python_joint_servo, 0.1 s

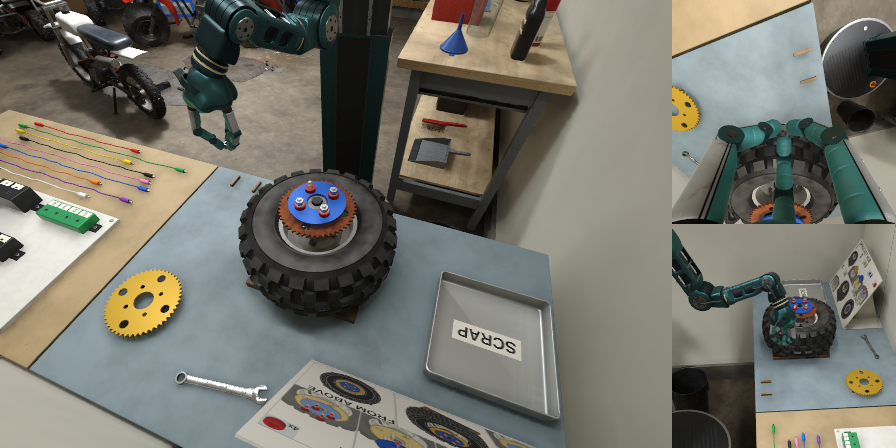R joints 18 20 95 -23 -82 -147, 499 -182 207, 0 1 -100, -57 82 1, 8, tips 0 -13 152, 11 6 152, -11 6 152. Torso joints 835. Base. Camera 1006 174 615, -63 -13 -77, -22 98 1
arm.servo_j([0.319, 0.342, 1.664, -0.396, -1.431, -2.557])
arm.gripper.move(0.008)
arm.move_thumb(0.000, -0.013, 0.152)
arm.move_index(0.011, 0.006, 0.152)
arm.move_middle(-0.011, 0.006, 0.152)
torso.move(0.835)
base.move(0.000, 0.000, 0.000)

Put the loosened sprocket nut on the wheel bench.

arm.servo_j([0.349, 0.304, 1.526, -0.398, -1.254, -2.517])
arm.gripper.move(0.000)
arm.move_thumb(0.000, -0.006, 0.148)
arm.move_index(0.002, -0.001, 0.147)
arm.move_middle(-0.003, 0.000, 0.148)
